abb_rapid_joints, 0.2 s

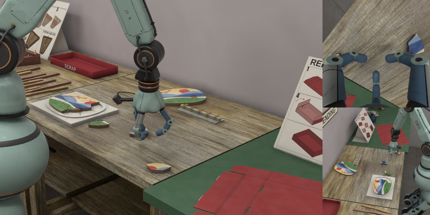R joints 36 28 124 21 24 -77, 309 -219 54, 2 7 -100, 92 38 5, 46, tips 0 -31 133, 26 16 133, -27 16 133. Torso joints 277. Base. Camera -548 -1307 660, 60 72 -35, 77 -64 1
MoveAbsJ [35.8,27.6,124.3,20.9,24.4,-77.4], vmax, fine, tool0;
g_MoveTo 45.9;
Set_thumb [0.0,-30.8,132.7];
Set_index [26.4,15.8,132.7];
Set_middle [-27.2,15.5,133.0];
Set_torso [276.5];
Set_base [0.0,0.0,0.0];

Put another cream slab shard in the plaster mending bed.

MoveAbsJ [41.9,28.9,122.3,17.4,24.4,-59.7], vmax, fine, tool0;
g_MoveTo 45.8;
Set_thumb [0.0,-30.7,132.6];
Set_index [26.4,16.5,132.7];
Set_middle [-26.9,15.4,132.9];
Set_base [0.1,0.0,0.0];
